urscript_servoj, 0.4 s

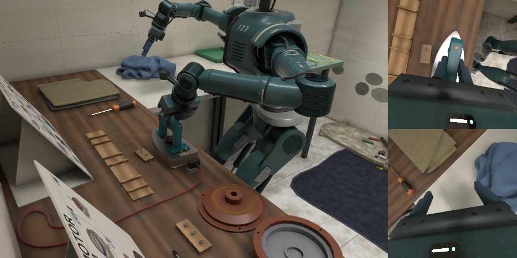R joints 100 75 -90 126 -106 81 57, 449 -313 181, 48 -4 -87, -9 -100 0, 100. L joints 78 84 -81 122 -77 62 -32, 396 271 109, 21 -46 -86, -91 -42 0, 27. Torso joints 352. Base. Camera 494 1134 558, -17 -86 -48, -98 17 4
servoj([1.7494, 1.3118, -1.5626, 2.1978, -1.8490, 1.4068, 0.9996]) # right
rq_move(22) # right
servoj([1.3616, 1.4612, -1.4139, 2.1234, -1.3500, 1.0766, -0.5535]) # left
rq_move(193) # left
set_torso([0.352])
set_base([0.000, 0.000, 0.0000])

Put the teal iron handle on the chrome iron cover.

servoj([1.3569, 1.4608, -1.4165, 2.1225, -1.3532, 1.0710, -0.5555]) # left
rq_move(161) # left
set_base([0.000, 0.000, 0.0003])
